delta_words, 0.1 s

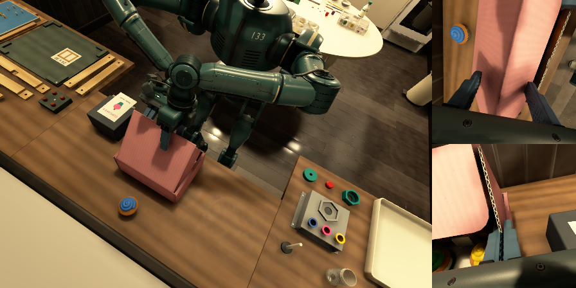R -146 603 404, -44 38 -82, -89 -2 46, 2. L -40 530 322, -14 96 -25, 48 29 83, 66. Base. Camera 715, 14 85 51, 99 -16 0

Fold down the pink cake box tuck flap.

R right 1 tipaway 0 open 1 L left 1 down 2 near 3 tipnear 2 tipleft 1 close 5 B500500500
